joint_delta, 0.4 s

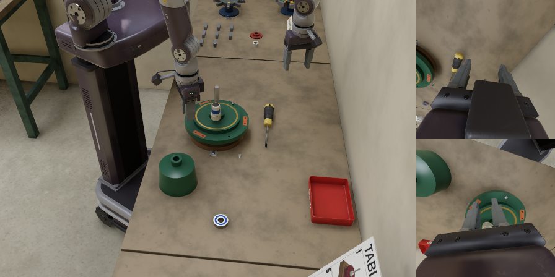R joints -11 20 43 103 0 14 -43, 365 -132 124, 0 0 -100, -81 59 0, 28. L joints 8 53 2 85 0 39 127, 531 259 154, 0 0 -100, 70 71 0, 64. Torso joints 789. Base. Camera 1015 -925 944, -44 60 -67, 81 58 -1

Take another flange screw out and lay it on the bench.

R406507536526510432832500 L500502500498500501501500 B500500500
